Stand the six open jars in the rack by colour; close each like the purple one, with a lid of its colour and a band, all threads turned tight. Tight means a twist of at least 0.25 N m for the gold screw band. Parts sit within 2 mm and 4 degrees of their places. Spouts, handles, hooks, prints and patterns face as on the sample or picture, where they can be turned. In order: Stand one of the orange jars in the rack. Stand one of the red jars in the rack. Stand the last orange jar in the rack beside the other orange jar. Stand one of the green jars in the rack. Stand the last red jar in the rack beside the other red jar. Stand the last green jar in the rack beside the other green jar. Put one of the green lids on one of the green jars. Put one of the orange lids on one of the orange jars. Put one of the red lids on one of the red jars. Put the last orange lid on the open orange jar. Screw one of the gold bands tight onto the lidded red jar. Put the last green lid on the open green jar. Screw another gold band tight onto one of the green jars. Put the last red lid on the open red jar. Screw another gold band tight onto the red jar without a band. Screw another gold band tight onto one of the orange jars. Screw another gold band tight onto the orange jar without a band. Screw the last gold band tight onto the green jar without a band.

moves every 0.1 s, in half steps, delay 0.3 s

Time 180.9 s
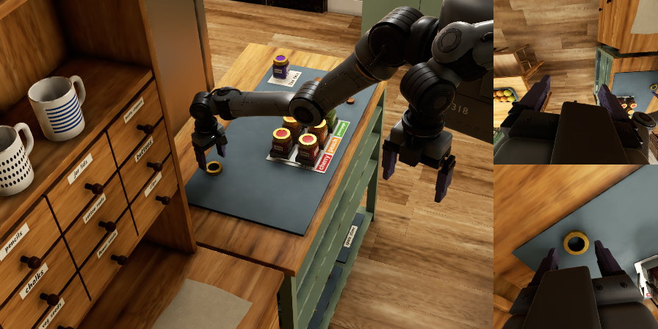C542 R447821607500600500570500571071e523740567 L561704451500600500422500563094e631602428

R500536500
R502538501
R499528502
R499516502
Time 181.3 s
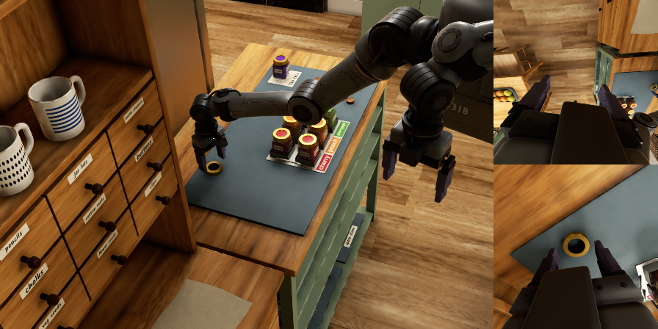C542 R447825607500600500570500571071e521738568 L561704451500600500422500563094e631602428

hold
hold
hold
R500500500500500500472
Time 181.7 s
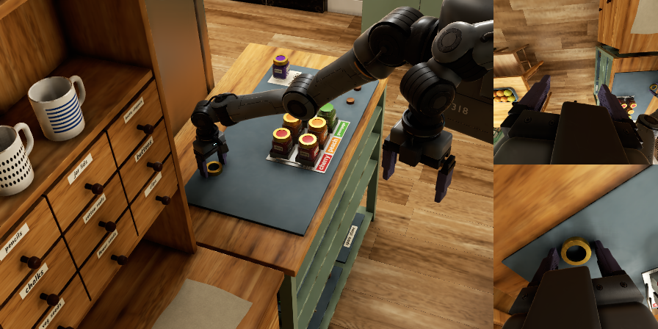C542 R447829607500600500570500571071e519736569 L561704451500600500422500563094e631602428

hold
hold
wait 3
R500486500499490502500
R500464500499474502500
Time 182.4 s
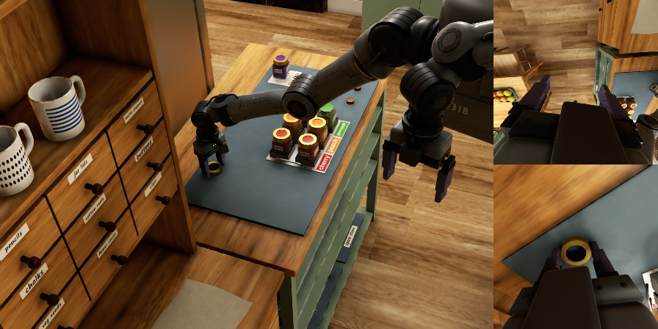C542 R447829607500600500570500571055e519736569 L561704451500600500422500563094e631602428

R506438502500454500500
R515414506500430500500
R540418520500416500500
R571444536501412498500e536514513
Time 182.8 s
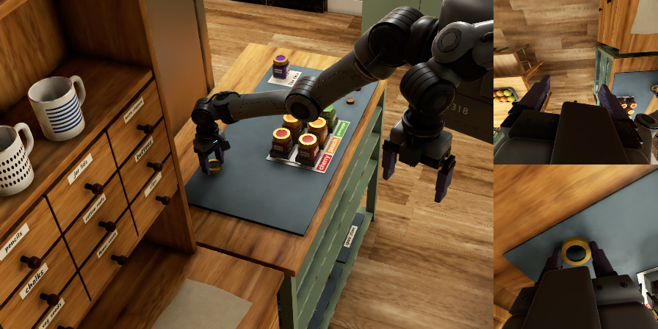C542 R447824607499600500560500580055e523739569 L561704451500600500422500563094e631602428

R593470544499414498500
R602484549499418498500
R604490550501420498500e534518500
R604492550501420498500e529520486
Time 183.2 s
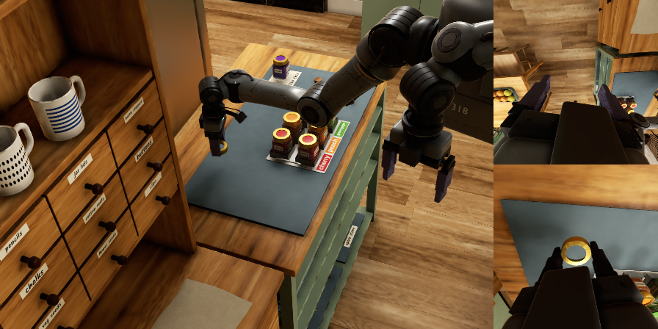C542 R458808613499600501501499600055e532744571 L561704451500600500422500563094e631602428

R603494547499420498500e521518479
R603492547498420499500e516516480
R603492547500420500500e515512486
R603492547501420498500e515510492
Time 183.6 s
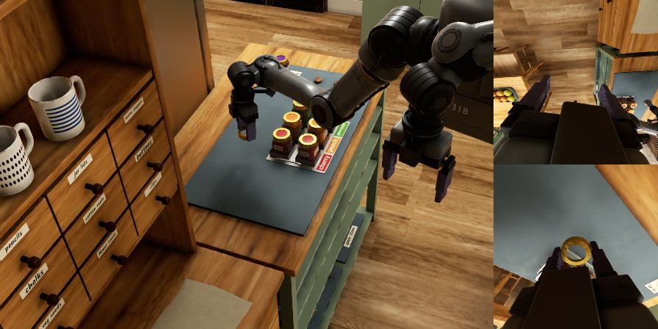C542 R481806624499600500443499582055e538748568 L561704451500600500422500563094e631602428

R602492549501420498500e515508498
R602492549500420500500e519504506
R602492549500420500500e523502513
R602492549500420500500e526500518
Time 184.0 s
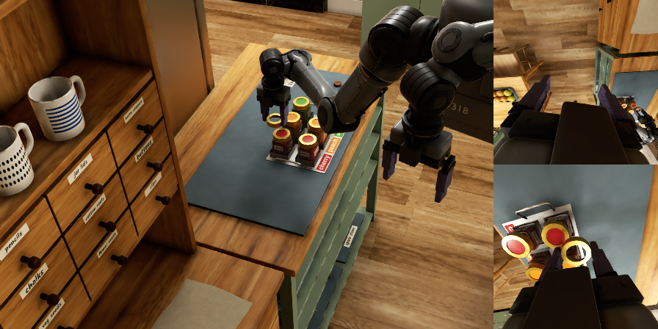C542 R504804635500600500406500534055e542750566 L561704451500600500422500563094e631602428

R597492546501424498500e529500521
R586494540502432499500e537502515
R573498534500438500500e544506505
R551514524500446500500e542506506
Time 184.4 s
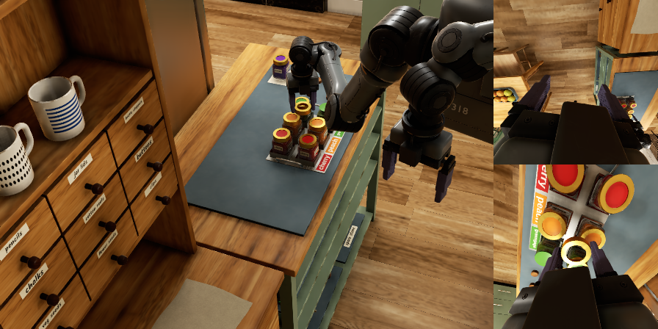C542 R527802646499600500403499474055e547750570 L561704451500600500422500563094e631602428

R524528511502458501500e536502511
R507520504502476501500e523500507
R502506501
hold
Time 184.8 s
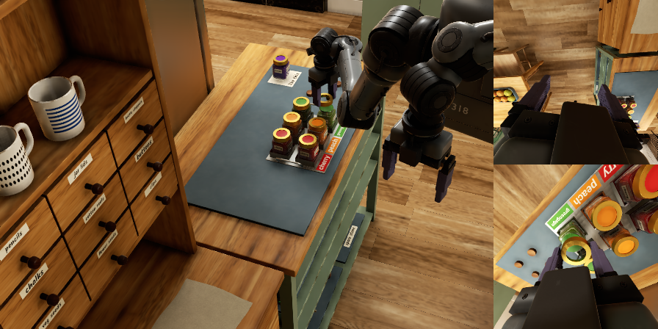C542 R541803652500600500424500435055e556751572 L561704451500600500422500563094e631602428

hold
R500512500500474500500
R498522501500450500500
R500524500500456500500
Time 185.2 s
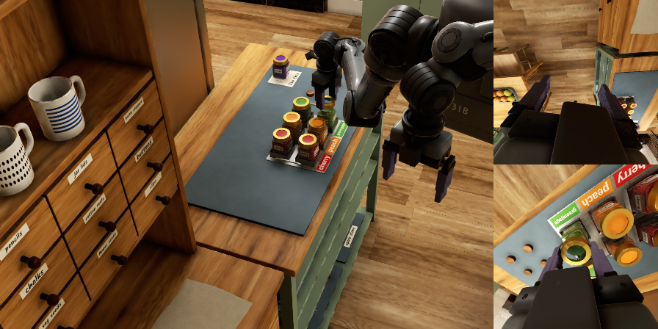C542 R541805653499600500428500430055e557751572 L561704451500600500422500563094e631602428

R500520500499478502500
R500512500499516502500
R500504500500554500500
R501502498500586500500
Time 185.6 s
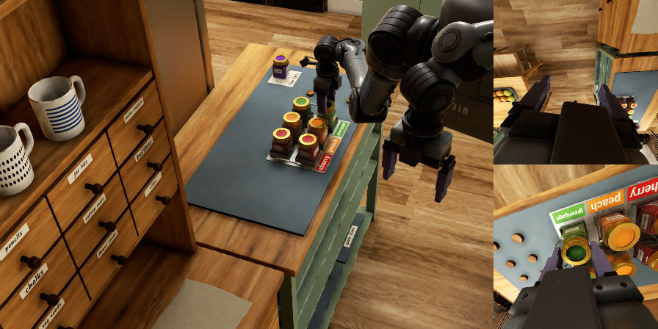C542 R541810653499600500451500413055e562750575 L561704451500600500422500563094e631602428

R501502498500608500500
R501504498500612500500
R501504498500612500500
R499504498500614500500
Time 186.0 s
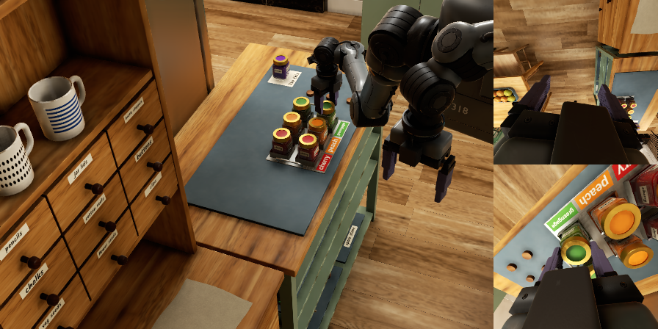C542 R541810653499600501411500455054e561752571 L561704451500600500422500563094e631602428

R498504499500616500500
R498504499500614500500
R498504499500614500500
R498504499500616500500
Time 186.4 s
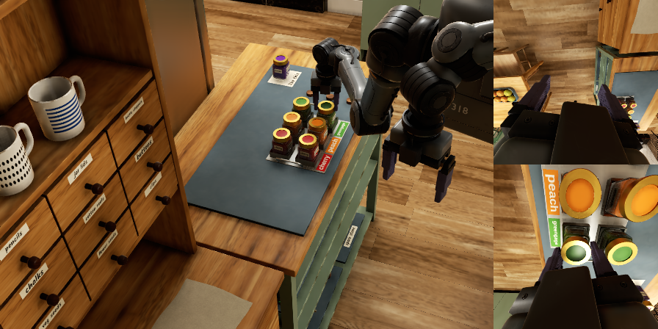C542 R541810653500600501408500539054e561754566 L561704451500600500422500563094e631602428

R498502499500616500500
R498504499500616500500
R498504499500616500500
R498504499499616502500
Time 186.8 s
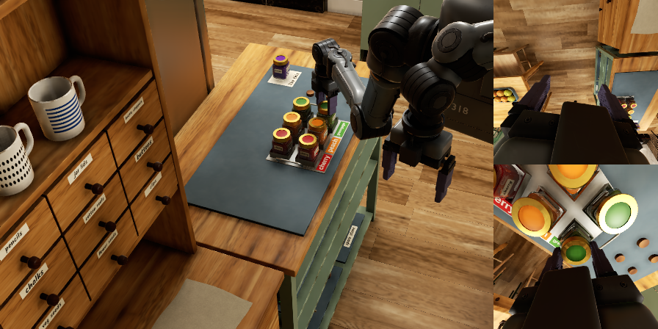C542 R541810653501600500471500596054e561755565 L561704451500600500422500563094e631602428

R498504499499616502500
R498504499500616500500
R499504502500616500500
R499504502499616502500
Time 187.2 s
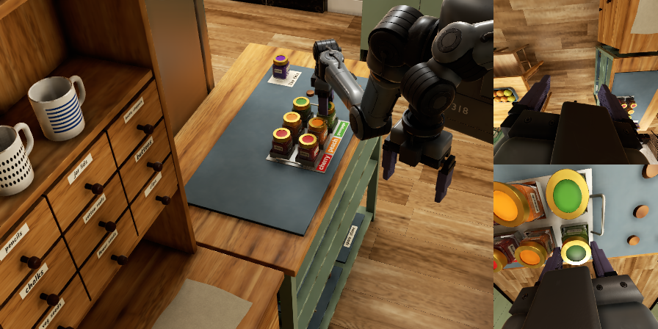C542 R541811653501600500556500583054e561754565 L561704451500600500422500563094e631602428

R500504500500616500500
R498504499500616500500
R500504500500616500500
R500502500500616500500
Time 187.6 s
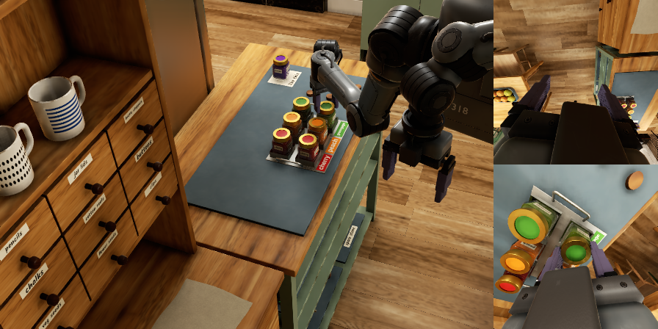C542 R541811653500600499600500510054e559753568 L561704451500600500422500563094e631602428

R500504500500614500500
R500504500500616500500
R500504500500616500500e476488516
R500504500500616500500e486496504
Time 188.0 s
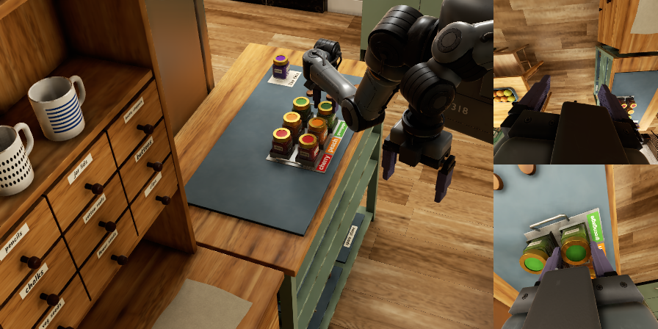C542 R541811653500600499571500429054e556751572 L561704451500600500422500563094e631602428

R500504500500616500500e493500496
R501504498500614500500e493502496
R501504498500614500500e495502496
R501504498500616500500e500504494
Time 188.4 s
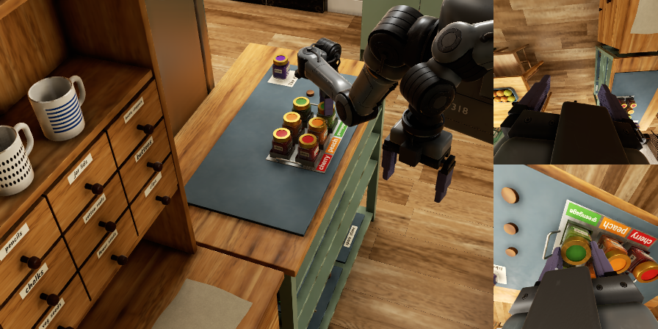C542 R541811653499600499490499401054e553749574 L561704451500600500422500563094e631602428

R501502498500616500500e497502495
R501502498500616500500e499500498
R498504499500616500500e498500499
R498502499500614500500e496498501
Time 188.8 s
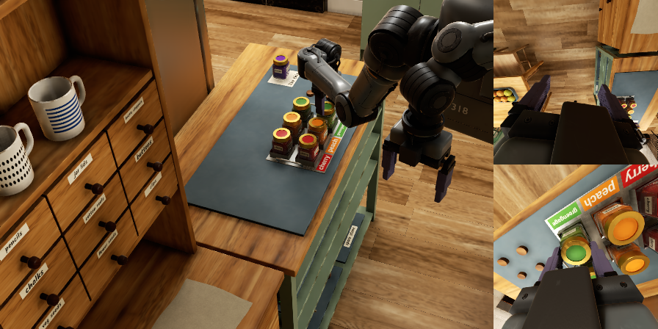C542 R541811653499600501417500444054e553750573 L561704451500600500422500563094e631602428

R498502499500612500500e490496505
R498502499500604500500
R498502499500590500500e473486515
R498502499500572500500
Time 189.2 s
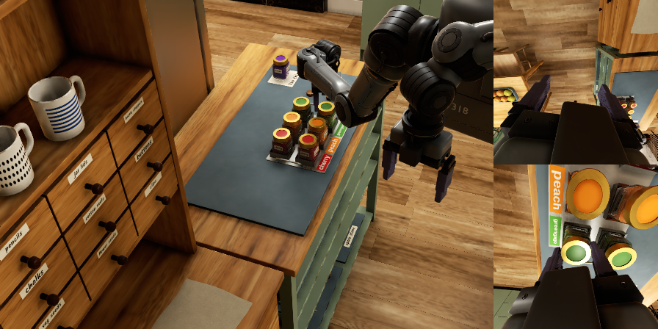C542 R541811653500600501404500529054e552749574 L561704451500600500422500563094e631602428

R498502499499552502500
R498502499500530500500
R498502499500516500500
hold
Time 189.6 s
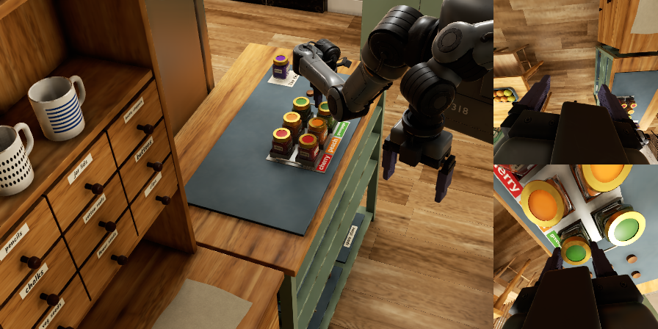C542 R541811653501600501432500574054e547746577 L561704451500600500422500563094e631602428

hold
R500500500500500500500
hold
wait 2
R500500500500500500516
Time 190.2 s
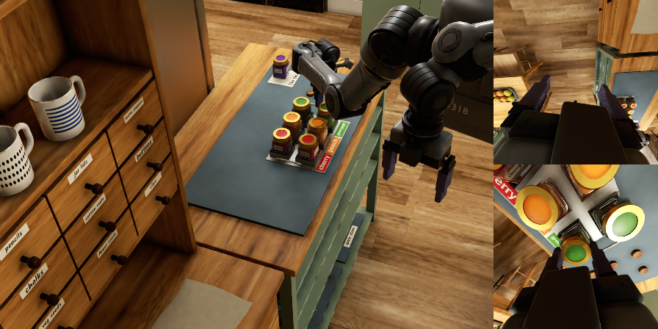C542 R541811653501600501435500576054e546746577 L561704451500600500422500563094e631602428

hold
hold
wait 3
R500492500500496500500
R499470502502482501500
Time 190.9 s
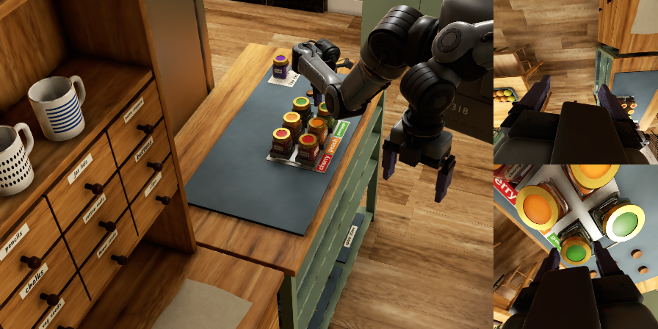C542 R541811653501600501435500576070e546746577 L561704451500600500422500563094e631602428

R502452499506462502500e598524494
R509444484515444500500e612536460
R509440471523436501500e591540427
R507440469529438500500e561538414
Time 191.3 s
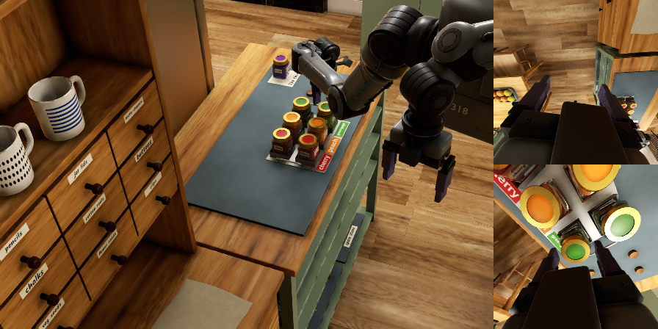C542 R541807654501600502428499569070e557748577 L561704451500600500422500563094e631602428

R510446472532444499500
R511458478526456497500
R506472485520470497500
R502486494511486497500
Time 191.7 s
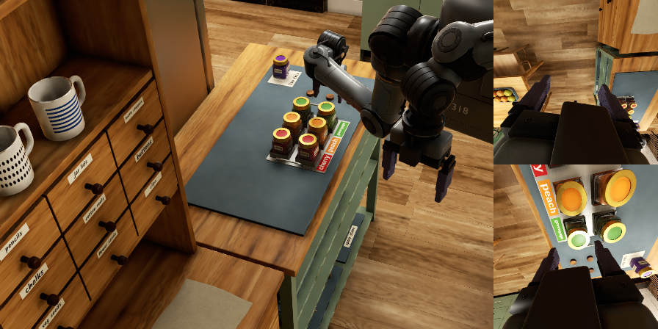C542 R543794648496598520405490529070e572756561 L561704451500600500422500563094e631602428

hold
R501498502500500500500
hold
hold
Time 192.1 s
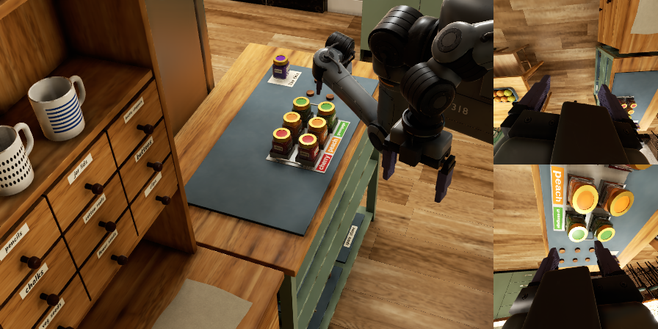C542 R544789645494595531401490510070e573758554 L561704451500600500422500563094e631602428

hold
hold
hold
hold
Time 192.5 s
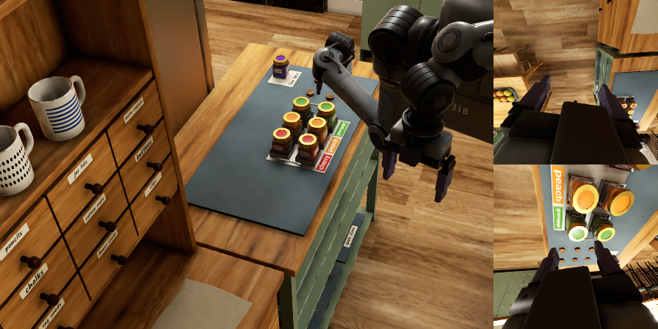C542 R544789645493595531401490510070e573758554 L561704451500600500422500563094e631602428

hold
hold
hold
hold
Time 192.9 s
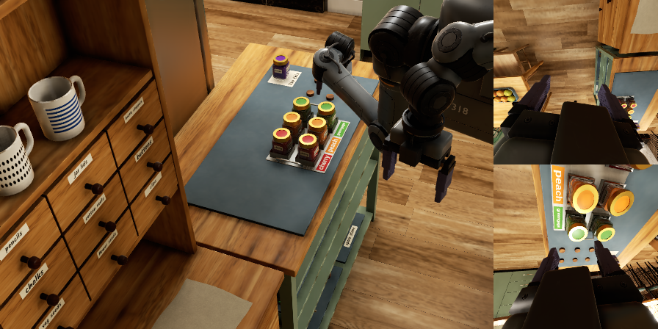C542 R544789645493595531401490510070e573758554 L561704451500600500422500563094e631602428

hold
hold
hold
hold
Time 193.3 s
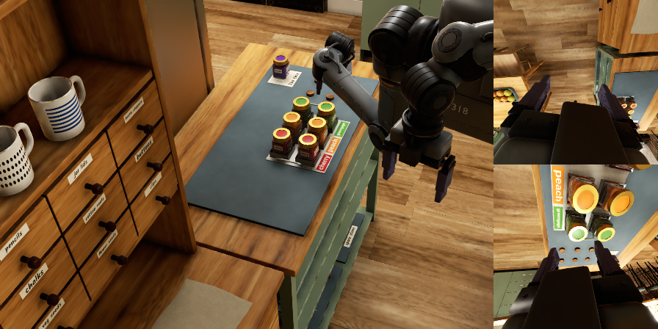C542 R544789645493595531401490510070e573758555 L561704451500600500422500563094e631602428

done
